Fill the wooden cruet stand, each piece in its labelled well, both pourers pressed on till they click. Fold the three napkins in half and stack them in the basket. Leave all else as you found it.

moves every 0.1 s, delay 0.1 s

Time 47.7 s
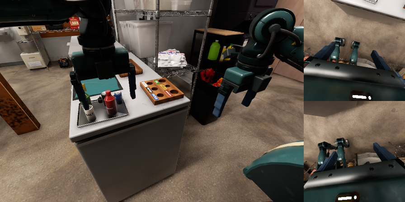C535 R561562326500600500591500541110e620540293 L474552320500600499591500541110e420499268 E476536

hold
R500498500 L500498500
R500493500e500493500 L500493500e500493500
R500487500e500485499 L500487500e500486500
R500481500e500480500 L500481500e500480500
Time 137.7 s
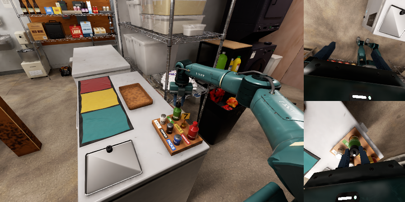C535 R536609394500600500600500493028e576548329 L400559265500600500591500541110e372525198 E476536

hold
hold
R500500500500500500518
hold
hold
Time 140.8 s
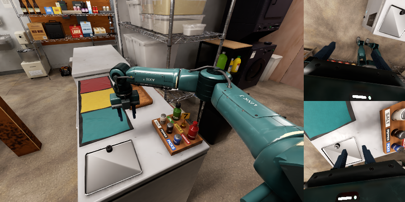C535 R469601354501600500595499531046e540545332 L400558265500600500591500541110e372525198 E476536

R460505478500493500500
R464513479500494500500
R469524482500495500500
R481535489
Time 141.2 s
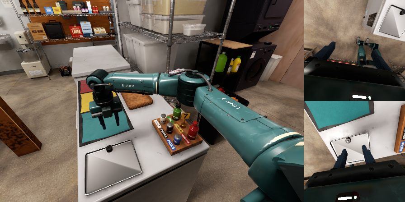C535 R453606345500600500592500540046e525548329 L400558265500600500591500541110e372525198 E476536

R492541496
R498541499
R500536500
R500527500
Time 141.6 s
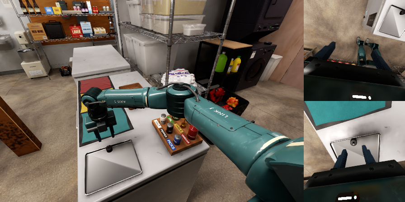C535 R449622343500600500591500541046e522556326 L400558265500600500591500541110e372525198 E476536

R500519500
R500510500
hold
hold
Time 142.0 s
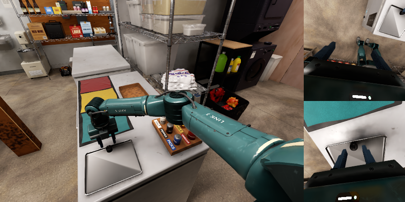C535 R449629343500600500591500541046e521559325 L400558265500600500591500541110e372525198 E476536

R501500500500499500500
hold
hold
R500504500
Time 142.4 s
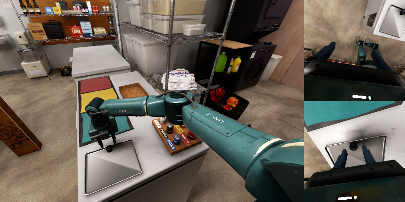C535 R450629343500600500591500542046e521559325 L400558265500600500591500541110e372525198 E476536

R500509500
R499511500
R499511500500501500500
R499511499
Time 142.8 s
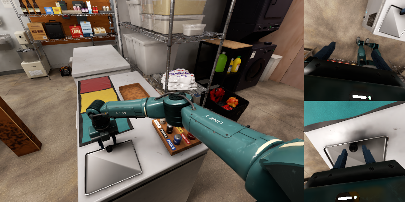C535 R449632343500600500591500542046e520561324 L400558265500600500591500541110e372525198 E476536

R500511499
R500509500
R500507500
R500504500
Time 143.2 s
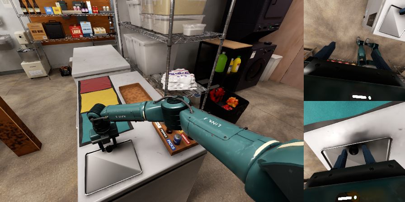C535 R449636343500600500591500541046e520563323 L400558265500600500591500541110e372525198 E476536

hold
hold
R500500500500500500460
R500500500500500500460
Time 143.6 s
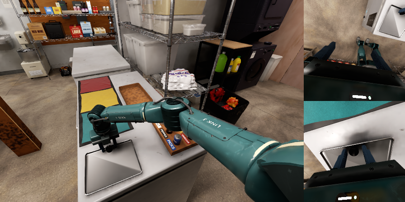C535 R449637343500600500591500541043e520563323 L400558265500600500591500541110e372525198 E476536

R500500500500500500460
R500500500500500500466
hold
hold
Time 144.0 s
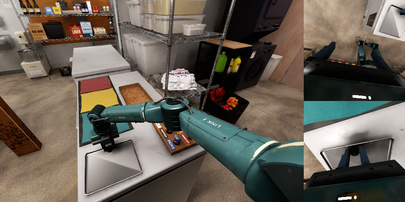C535 R449637343500600500591500541028e520563323 L400558265500600500591500541110e372525198 E476536

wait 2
R500491500
R500480500
R500468500
R500462499
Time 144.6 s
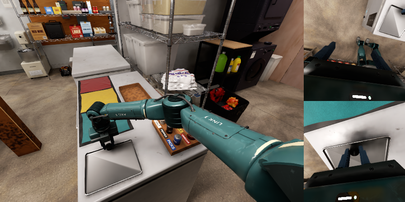C535 R449630343500600500591500541028e521559325 L400558265500600500591500541110e372525198 E476536

R499458500
R501458500
R506459501
R512462502
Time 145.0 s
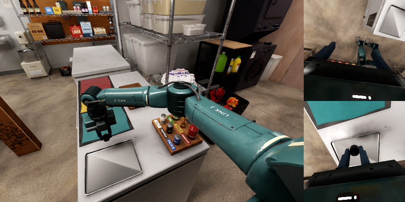C535 R450612343500600501591500541028e524550328 L400558265500600500591500541110e372525198 E476536

R523470504499501501500
R532478505499502501500
R539487506500503500500
R541493506500502499500
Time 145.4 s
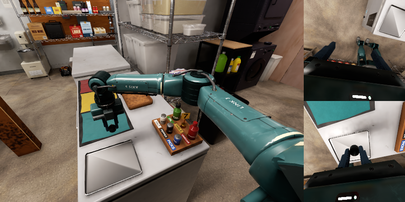C535 R463602345499600501592501539028e538546332 L400558265500600500591500541110e372525198 E476536

R541497506499502499500
R541497506499502500500
R541497506500502500500
R541496506500502500500
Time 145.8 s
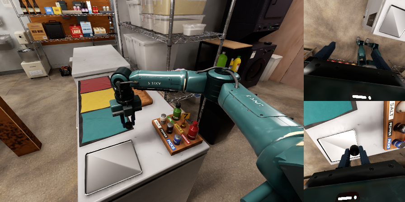C535 R480601348499600500593501536028e555545333 L400558265500600500591500541110e372525198 E476536

R541496507500502499500
R542497507500502499500
R542497506500502500500
R541496506499502500500
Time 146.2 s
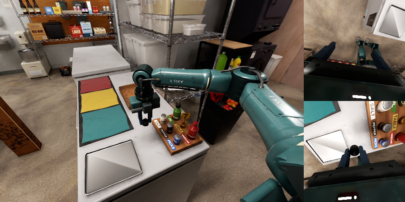C535 R498599351499600501594500534028e571544331 L400558265500600500591500541110e372525198 E476536

R541496506499502499500
R541497507500502499500
R541497507500502500500e533494486
R542496506500502500500
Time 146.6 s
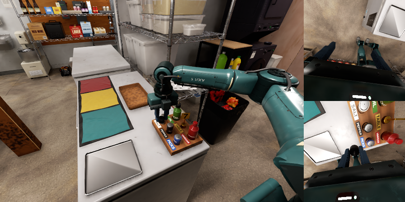C535 R515598354500600500595500531028e586543326 L400558265500600500591500541110e372525198 E476536

R542496506500502500500
R542496506500502500500
R542497506500502500500
R541497506500503499500
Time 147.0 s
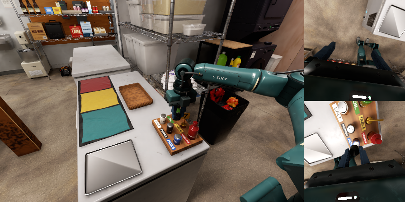C535 R533596356499600501596501528028e599542318 L400558265500600500591500541110e372525198 E476536

R541499507500503499500
R540501507500502500500
R532509505500501500500
R522517503
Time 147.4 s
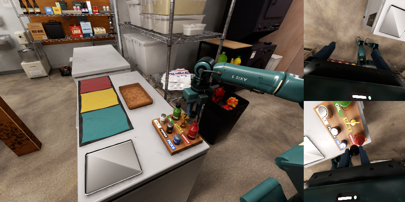C535 R548597359499600500597501525028e607542310 L400558265500600500591500541110e372525198 E476536

R511519501
R503516501
R500509500
hold
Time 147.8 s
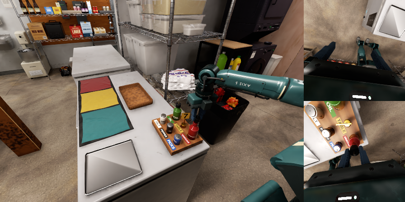C535 R551603360500600500597500525028e608544309 L400558265500600500591500541110e372525198 E476536

hold
R500501500
R500503501
R501504501499501499500
R501505501
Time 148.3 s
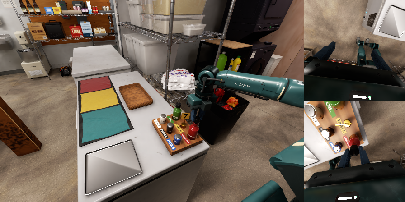C535 R551604360500600500597500525028e608544310 L400558265500600500591500541110e372525198 E476536

R500505500
R500505500
R500505500
R500505500
